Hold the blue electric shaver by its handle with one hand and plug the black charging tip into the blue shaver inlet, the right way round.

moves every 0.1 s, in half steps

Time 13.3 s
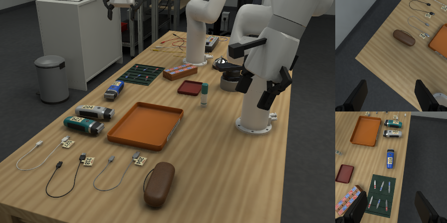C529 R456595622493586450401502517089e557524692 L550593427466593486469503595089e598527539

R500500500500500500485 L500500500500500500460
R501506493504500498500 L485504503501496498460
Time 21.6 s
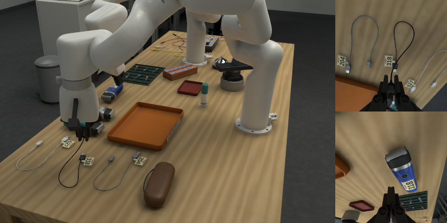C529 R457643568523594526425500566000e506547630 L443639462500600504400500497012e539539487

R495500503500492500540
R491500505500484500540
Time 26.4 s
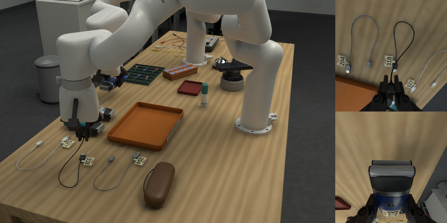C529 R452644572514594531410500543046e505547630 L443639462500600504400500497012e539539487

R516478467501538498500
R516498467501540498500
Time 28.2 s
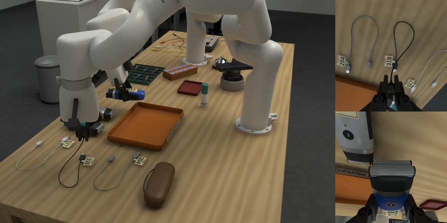C529 R468644539534594496512500599046e507553623 L443639462500600504400500497012e539539487

R515500466500538500500
R516500464498538499500
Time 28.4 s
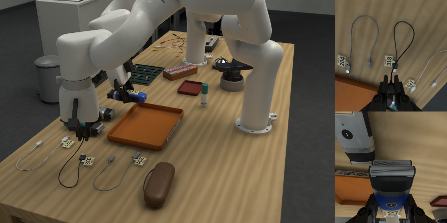C529 R470644535533594492525500597046e508552623 L443639462500600504400500497012e539539487

R516498464500538500500
R516498464499538502500
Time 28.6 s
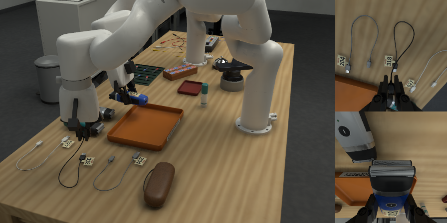C529 R472644531532594487538500592046e510552623 L443639462500600504400500497012e539539487

R516500464499538502500 L502500501
R516502464500538500500 L511498506500498500500
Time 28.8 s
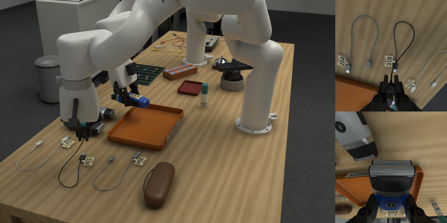C529 R473644528530594483550500586046e511551622 L444639462500600504400500497012e539539487

R516500464500538500500 L524496512500494500500
R516500464500538500500 L536494519500492500500
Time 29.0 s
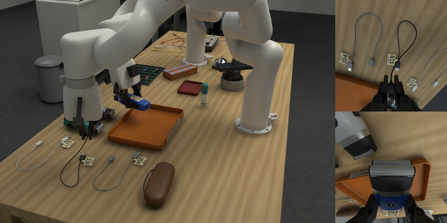C529 R475644524527594479562500579046e513551621 L447639463500600504400500494012e541538488

R518500465499538502500 L545494524500490500500
R516500464499538502500 L551492526500490500500
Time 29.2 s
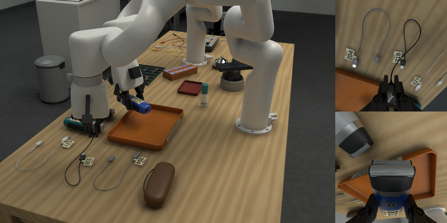C529 R477644521524594475572500569046e515551620 L451638466500600504400500491012e544535490

R517498463499538502500 L551490526500488500500
R516500464500538500500 L551492526500488500500
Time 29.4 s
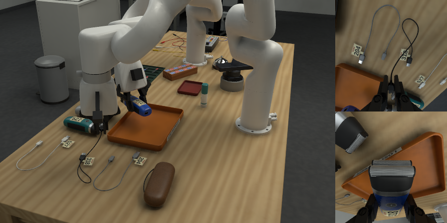C529 R478644517520594472581500559046e517551619 L457637469499600504401500487012e548531493

R515502466500538500500 L551494526500488500500
R516502464500538500500 L551492526498490499500
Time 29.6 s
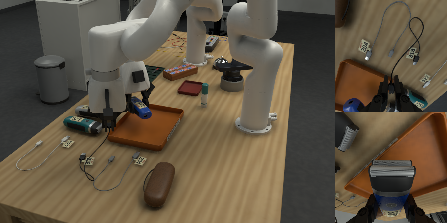C529 R480645513517594470588500547046e520551618 L462636471499600503402500483012e552528496

R515498466499538502500 L548492526500490500500
R514498470499532502500 L542492524501492498500
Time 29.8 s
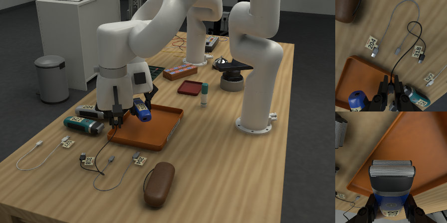C529 R482645510512594468594500535046e522552616 L467636474499600503402500479012e556526499

R510500478499526502500 L536494516501492498500
R507500485500518500500 L522496510
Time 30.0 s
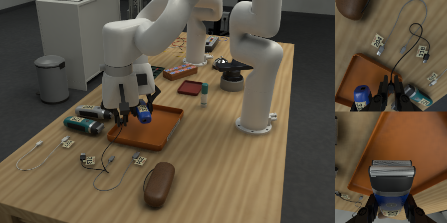C529 R483645508509594467596500527046e524553615 L470635476499600503403500477012e559525502

R503500490500510500500 L515498507500496500500
R502498494500504500500
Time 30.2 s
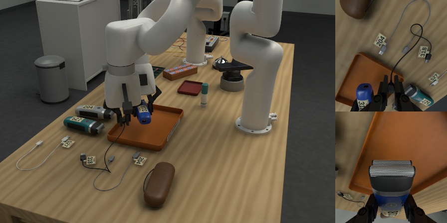C529 R483645507508594467597500525046e525553615 L471635476499600503403500476012e561524503

R501500498500502500500 L503500503
L502500501
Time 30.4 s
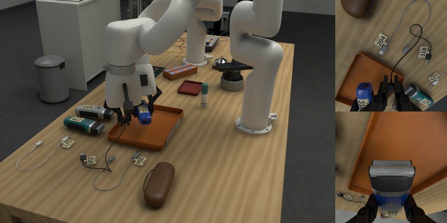C529 R483645507508594466597500524046e525553615 L471635476499600503403500476012e561524503

hold
R500500500
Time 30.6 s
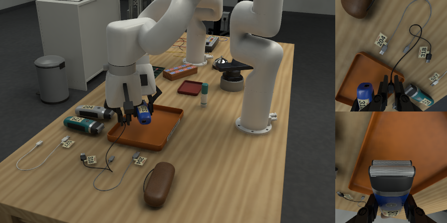C529 R483645507508594466597500524046e525553615 L472635477499600503403500476012e561524503

hold
hold
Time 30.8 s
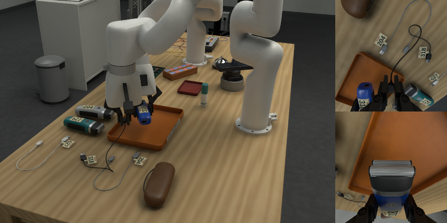C529 R483645507508594466597500524046e525553615 L471635477499600503403500476012e561524503

hold
hold
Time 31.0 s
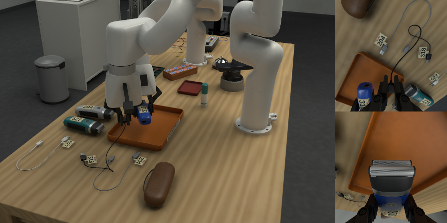C529 R483645507508594466597500524046e525553615 L471635477499600503403500476012e561524503

L528512507
L557526515
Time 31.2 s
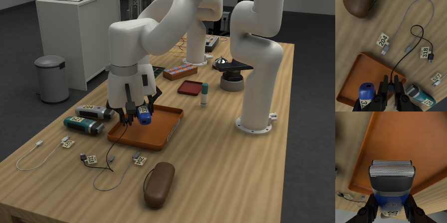C529 R483645507508594466597500524046e525553615 L475636477499600503403500476012e562523504

L575534519
R500498500 L570532518
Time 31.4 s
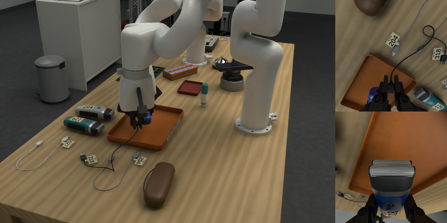C529 R483645507508594466597500524046e525553615 L482640479499600503403500476012e566522507

L548522513
L526512509
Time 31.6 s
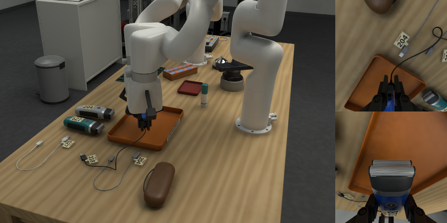C529 R483645507508594466597500524046e525553615 L487642481499600503403500476012e568522509

L509502502
L506502502
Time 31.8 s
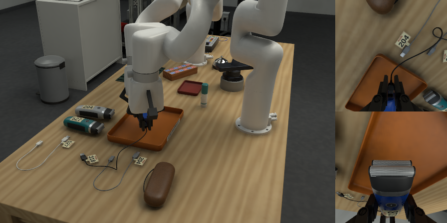C529 R483645507508594466597500524046e525553615 L488642481499600503403500476012e569521510

hold
hold
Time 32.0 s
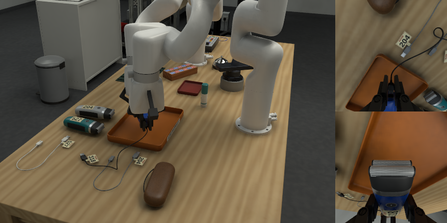C529 R483645507508594466597500524046e525553615 L488642481499600503403500476012e569521510

hold
L498500509
L499502517
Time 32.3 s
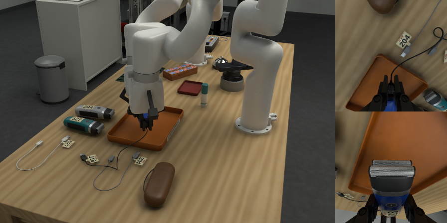C529 R483645507508594466597500524046e525553615 L488642481499600503403500475012e569521510

L498502519
L498500512
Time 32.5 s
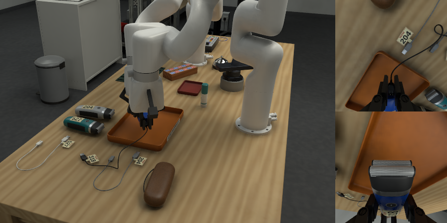C529 R483645507508594466597500524046e525553615 L488642484499600503403500476012e569521510

L497498507500498500500
L499498507
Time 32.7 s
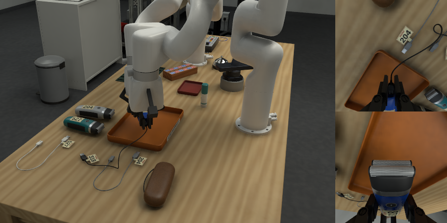C529 R483645507508594467597500524046e525553615 L487642484499600503403500475012e569521511

L497498510
L497500513
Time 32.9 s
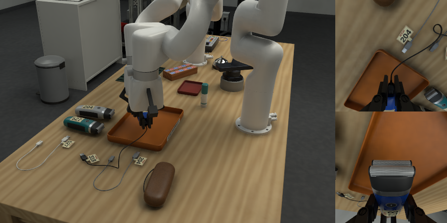C529 R483645507508594466597500524046e525553615 L487642485499600503403500474012e569521511

L497500513
hold
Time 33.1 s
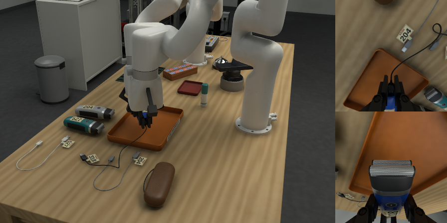C529 R483645507508594467597500524046e525553615 L487642485499600503403500474012e569521511

hold
hold
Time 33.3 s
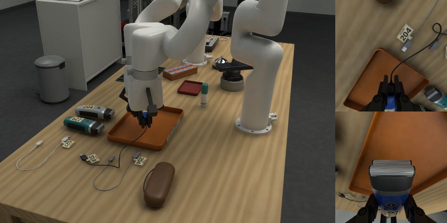C529 R483645507508594467597500524046e525553615 L487642485499600503403500474012e569521511

L497500516
L493502525
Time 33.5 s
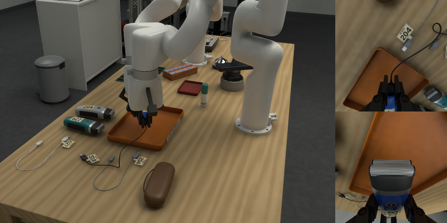C529 R483645508508594467597500524046e525553615 L486642486499600503403500474012e569521511

L492502529
L493502528
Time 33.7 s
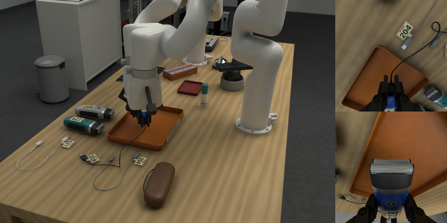C529 R482646509508594468597500524046e525553615 L486642487499600502404500473012e569521511

R510490485497500500500 L495502525
R511490483 L498502522
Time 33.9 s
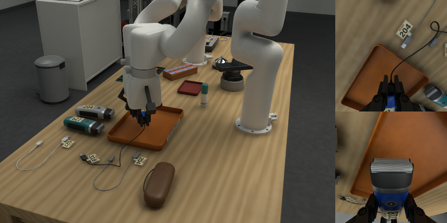C529 R482646509508594468597500523046e525553615 L485642488499600502404499473012e569521511

L502502510
L505502497
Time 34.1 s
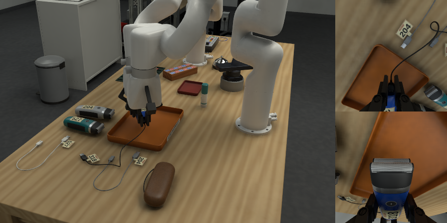C529 R482646509508594468597500523046e525553615 L486642487499600502403500474012e569521511

L508502491
L506502489
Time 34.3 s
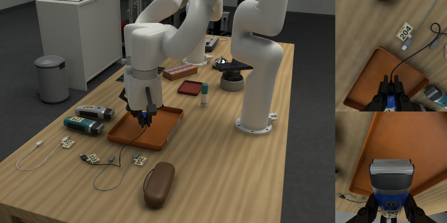C529 R483645507508594467597500523046e525553615 L486642486499600503403500475012e569521511

L503502493
hold
